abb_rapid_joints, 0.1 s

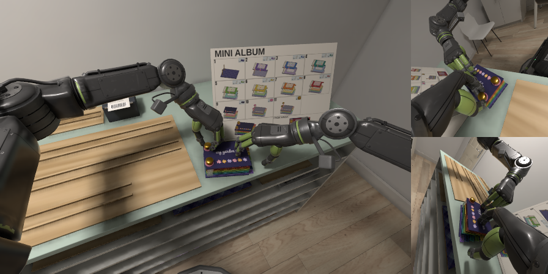R joints 76 56 -82 109 111 -44 -39, 440 -97 849, 7 26 -96, 18 95 27, 67, tips 15 6 124, 23 88 125, 6 88 125, -10 40 66, -21 39 59. L joints 93 31 -93 86 124 -66 -54, 463 38 866, -4 0 -100, 21 98 -1, 14, tips 14 -33 124, 24 -63 125, 6 -61 125, -10 -42 56, -22 -42 51. Torso joints 299. Base. Head 6 46. Camera 100 7 1269, 69 7 -72, 10 -100 0
T_ROB_R: MoveAbsJ [76.4,55.8,-81.5,109.2,111.1,-44.0,-39.4], vmax, fine, tool0;
T_ROB_R: g_MoveTo 67.0;
T_ROB_R: Set_thumb [15.2,5.8,124.4];
T_ROB_R: Set_index [23.3,87.8,124.9];
T_ROB_R: Set_middle [6.5,87.8,125.2];
T_ROB_R: Set_ring [-9.7,40.1,65.7];
T_ROB_R: Set_little [-21.1,38.8,59.5];
T_ROB_L: MoveAbsJ [92.6,30.8,-93.4,85.5,123.6,-65.7,-54.1], vmax, fine, tool0;
T_ROB_L: g_MoveTo 13.8;
T_ROB_L: Set_thumb [14.2,-32.9,123.6];
T_ROB_L: Set_index [23.8,-62.7,125.5];
T_ROB_L: Set_middle [6.2,-60.7,125.3];
T_ROB_L: Set_ring [-10.3,-42.4,56.0];
T_ROB_L: Set_little [-21.9,-41.8,50.8];
Set_torso [298.6];
Set_base [0.0,0.0,0.0];
Set_head [5.7,45.7];

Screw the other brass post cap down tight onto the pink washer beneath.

T_ROB_R: MoveAbsJ [76.5,54.5,-83.7,108.3,108.6,-45.4,-37.6], vmax, fine, tool0;
T_ROB_R: g_MoveTo 52.3;
T_ROB_R: Set_thumb [15.2,5.8,124.5];
T_ROB_R: Set_index [23.3,87.9,124.9];
T_ROB_R: Set_middle [5.5,79.5,128.1];
T_ROB_R: Set_ring [-9.8,40.3,65.5];
T_ROB_R: Set_little [-20.8,38.8,59.5];
T_ROB_L: MoveAbsJ [90.9,22.3,-91.0,71.9,128.7,-84.1,-79.3], vmax, fine, tool0;
T_ROB_L: g_MoveTo 0.0;
T_ROB_L: Set_thumb [15.3,-45.0,119.5];
T_ROB_L: Set_index [22.1,-53.0,122.2];
T_ROB_L: Set_middle [6.3,-53.2,122.1];
T_ROB_L: Set_ring [-10.6,-42.4,56.2];
T_ROB_L: Set_little [-21.5,-41.9,50.6];
